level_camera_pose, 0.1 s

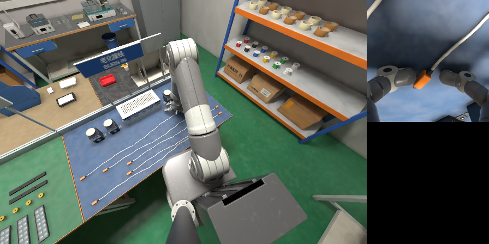R -36 893 628, 2 98 20, -96 -4 27, 31, tips 0 -28 158, 30 125 157, 0 26 160, -30 125 157. Base. Camera 1698, 0 86 50, 100 0 0
R491723407502598520404496527031t500500500i500500500m500500500r500500500 B500500500

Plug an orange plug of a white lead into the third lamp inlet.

R491723407502598520404496528022t500504500m500496500
